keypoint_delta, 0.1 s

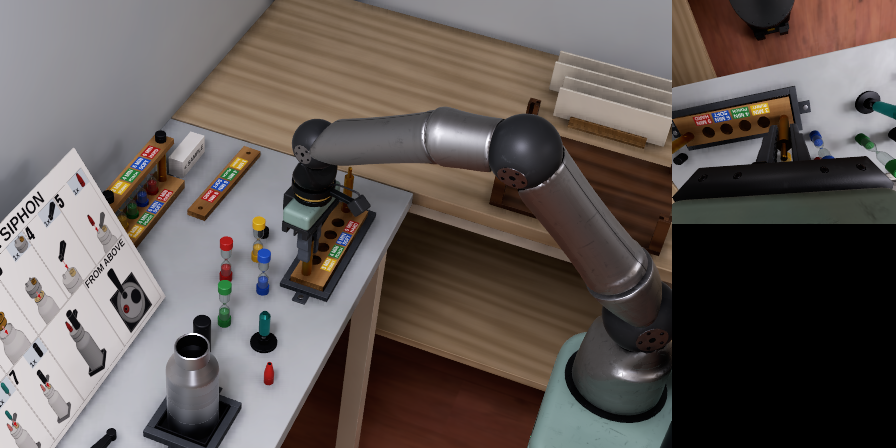R 50 1279 1362, 0 100 0, -47 0 -88, 16. Camera 1354, 5 67 74, 100 -8 0

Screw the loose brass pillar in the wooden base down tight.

R500501500505500510494500490
